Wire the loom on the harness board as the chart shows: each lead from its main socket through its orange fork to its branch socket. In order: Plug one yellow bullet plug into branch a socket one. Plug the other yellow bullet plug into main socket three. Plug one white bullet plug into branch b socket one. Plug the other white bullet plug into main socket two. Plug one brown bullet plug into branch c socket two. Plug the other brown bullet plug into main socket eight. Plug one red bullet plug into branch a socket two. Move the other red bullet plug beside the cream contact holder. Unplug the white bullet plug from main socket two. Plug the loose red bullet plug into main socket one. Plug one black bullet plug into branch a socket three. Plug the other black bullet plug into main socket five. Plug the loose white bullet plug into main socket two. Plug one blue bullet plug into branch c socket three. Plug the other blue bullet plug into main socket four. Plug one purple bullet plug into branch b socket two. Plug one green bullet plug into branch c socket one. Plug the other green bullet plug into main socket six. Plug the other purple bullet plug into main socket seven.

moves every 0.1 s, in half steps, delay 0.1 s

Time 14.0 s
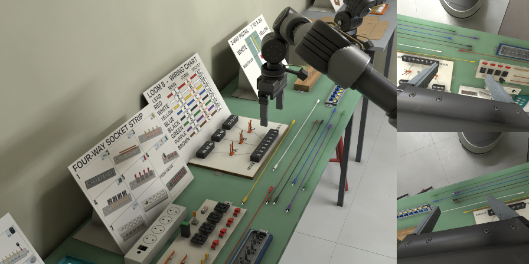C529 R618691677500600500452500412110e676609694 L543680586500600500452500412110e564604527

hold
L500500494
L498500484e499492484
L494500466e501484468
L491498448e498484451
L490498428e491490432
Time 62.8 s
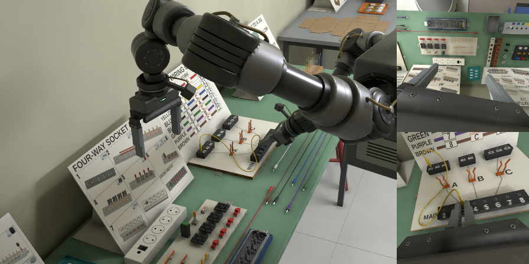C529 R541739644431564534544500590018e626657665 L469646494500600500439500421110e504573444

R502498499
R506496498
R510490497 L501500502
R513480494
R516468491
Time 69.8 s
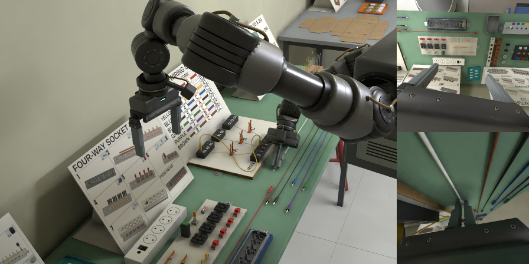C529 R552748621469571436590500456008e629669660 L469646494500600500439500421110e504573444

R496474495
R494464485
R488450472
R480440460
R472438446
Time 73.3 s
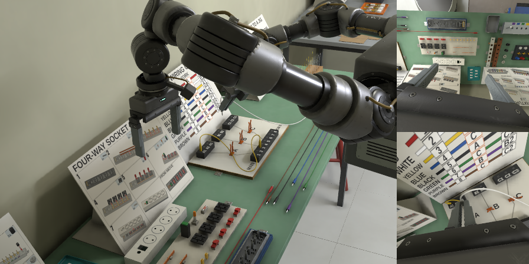C529 R506709660448583522560517578008e599629657 L469646494500600500439500421110e504573444

R481542541528480511500
R483546536524482510500
R485552529521486508500
R489552520514490506500
R493554512509492504500
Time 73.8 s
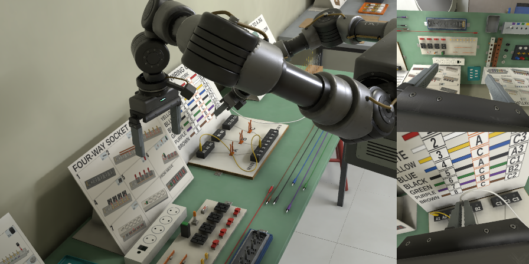C529 R501721669438573530546502589008e598639656 L469646494500600500439500421110e504573444

R498548507505496503500
R501544502
R502534499
R501530498
R500522500
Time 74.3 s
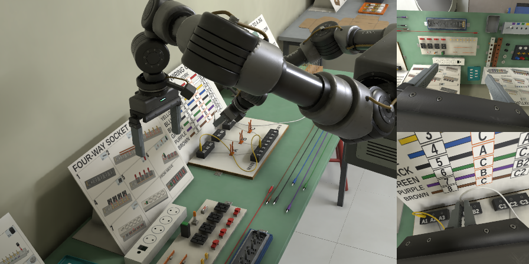C529 R501732670436571531544500590008e597647653 L469646494500600500439500421110e504573444

R502520499
R500514500
R500512500
R500510500
R502510499
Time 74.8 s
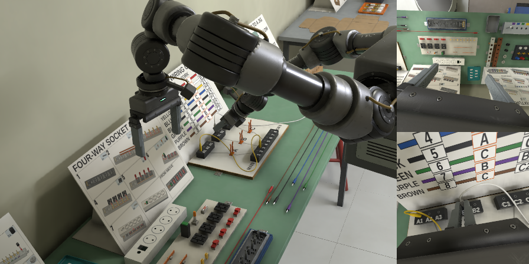C529 R501736671436571531544500590008e597650651 L469646494500600500439500421110e504573444

hold
R500508500
hold
hold
hold
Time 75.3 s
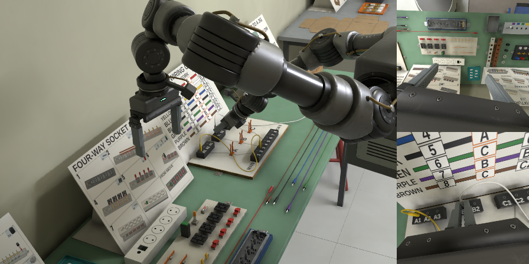C529 R501737670436571531544500590008e597651651 L469646494500600500439500421110e504573444

R500510500
R500516500499500498500
R502520499
R502520499
R502524499497500497500
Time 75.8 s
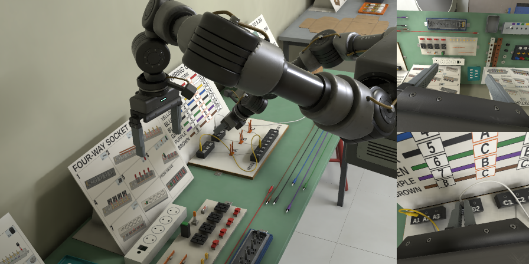C529 R501738670436570531544500590008e597652650 L469646494500600500439500421110e504573444

R502524499
R502524499
hold
hold
R502508499499498498500
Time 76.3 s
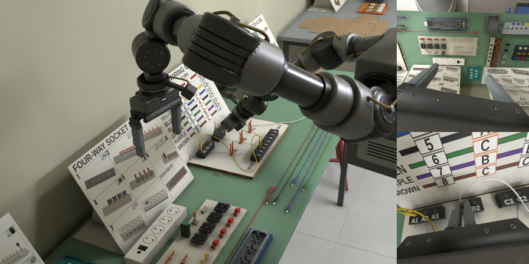C529 R501739670436570531544500590008e596653649 L469646494500600500439500421110e504573444

R500502500499498498510
R500500500499500498507
hold
hold
R502496499
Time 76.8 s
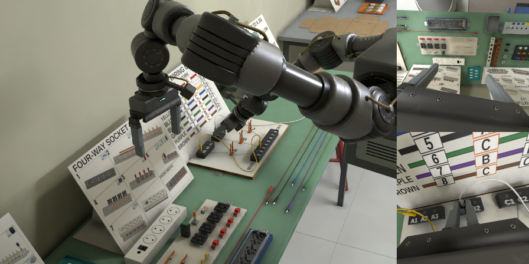C529 R501740670436571531544500590015e596653650 L469646494500600500439500421110e504573444

R504494499
R508490498e505484511 L501500502
R513478494e509470518
R519464493e518464526
R525450493499498498500
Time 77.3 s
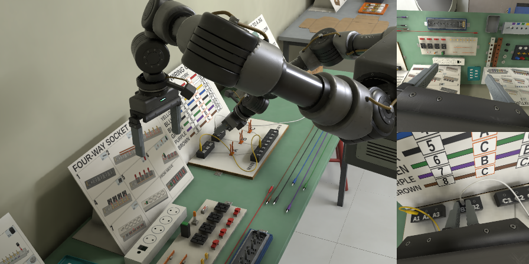C529 R503736670436571531544500590015e598648653 L469646494500600500439500421110e504572444

R531444493501496496500 L501500498
R539442499502492491500
R548446507502490487500
R552454516503486482500
R559468523504482478500
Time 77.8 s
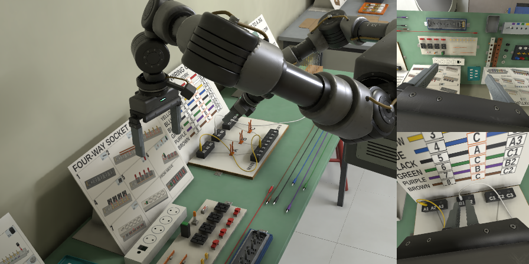C529 R512722669440574528538496592015e607634662 L469646494500600500439500421110e504573444

R566480533505478474500
R570490540506476469500
R572496542506474469500
R572496542506474469500e525474516
R572498542505474467500e524476510
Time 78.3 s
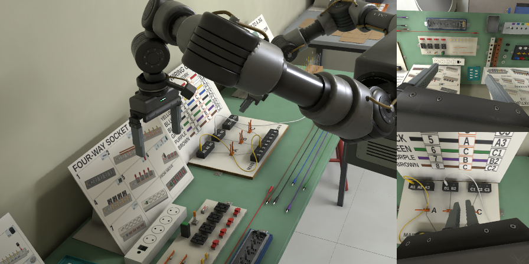C529 R530718678453586522517484597015e615624667 L469646494500600500439500421110e504573444

R573498544505474467500e517484508
R573500544506474469500e517492508
R575502543508474469500e514498506
R573504544508474469500e512498505
R572506542507474467500
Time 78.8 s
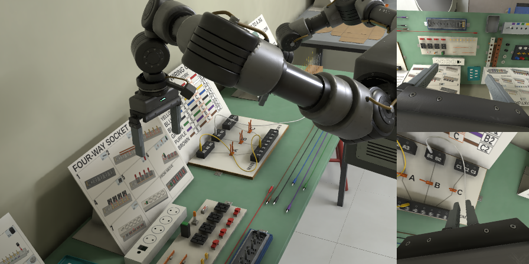C529 R548718689474595519488478597015e620621669 L469646494500600500439500421110e504573444

R572508542505474467500
R571506544506474469500e498494501 L500500500
R573510546508474469500e501506502
R573512544508476469500e499514502
R573514544506476469500e498520501
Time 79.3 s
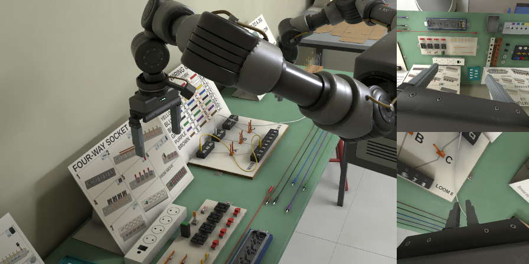C529 R567720701497598521460480589015e619622669 L469646494500600500439500421110e504573444

R573512546506474469500e499518498
R573516546508474469500e496520499
R573516544508474469500e495518497
R568518543508476471500e493522498
R564524540506478471500e495534495
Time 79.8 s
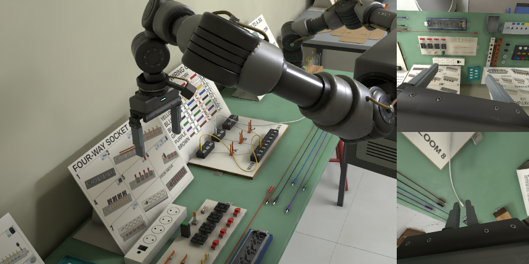C529 R586724712518594528436489576015e619627669 L469646494500600500439500421110e504573444

R552524535505480476500e496532495
R546524529505484480500e499534498
R533520522504488486500
R525520514504492491500
R512514507
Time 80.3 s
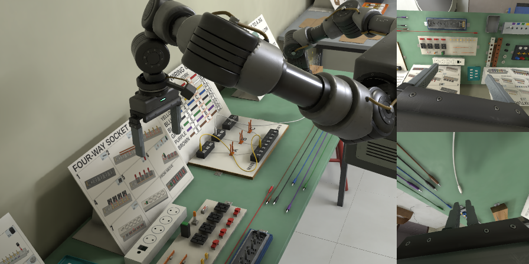C529 R598730720529589535425499566015e619634668 L469646494500600500439500421110e504573444

R505512503499498498500
R501506502499500498500
hold
R500500500
hold
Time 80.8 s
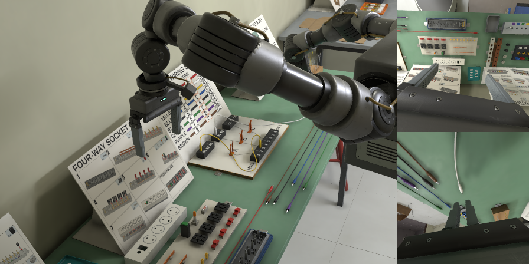C529 R599732721531588536424500565015e618636668 L469646494500600500439500421110e504573444

hold
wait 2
R500504500504500499500
R502512499507498496500
R504524499512498490500
R505534503515498485500
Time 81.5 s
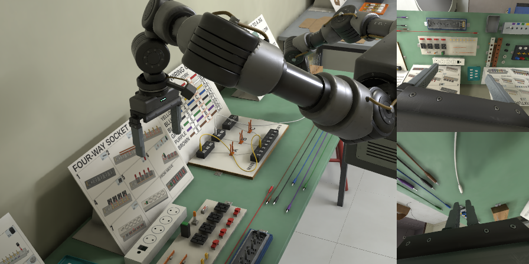C529 R599735721533586540423500564015e616638666 L469646494500600500439500421110e504573444

R505540505516498485500e471562471
R508542506517498487500
R510542505512500492500
R508538506507500496500
R505530505
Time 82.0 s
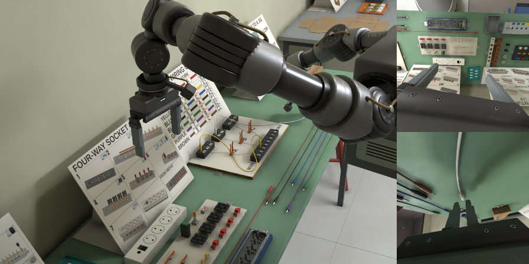C529 R601745722541577549423500564015e609653659 L469646494500600500439500421110e504573444

R502522501
R501512502500498500500
R500508500
hold
R500502500
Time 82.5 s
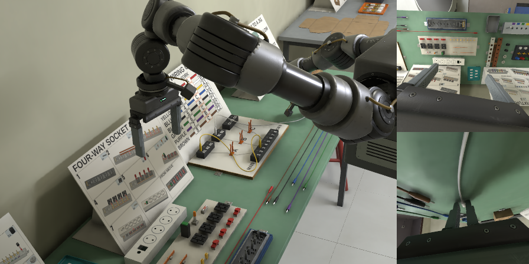C529 R601748723541577550423500563014e608657657 L469646494500600500439500421110e504573444

R500502500500500500486
hold
hold
hold
hold
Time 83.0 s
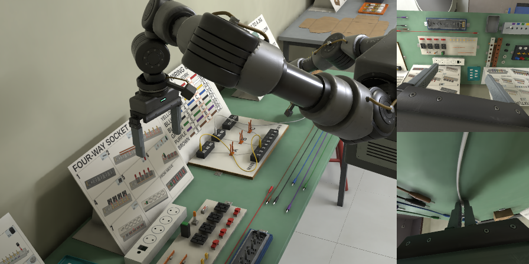C529 R602748722541576550423500563008e608657657 L469646494500600500439500421110e504573444

hold
R498496501
R498490501
R499482498499502502500
R497476490
R491468482498504507500
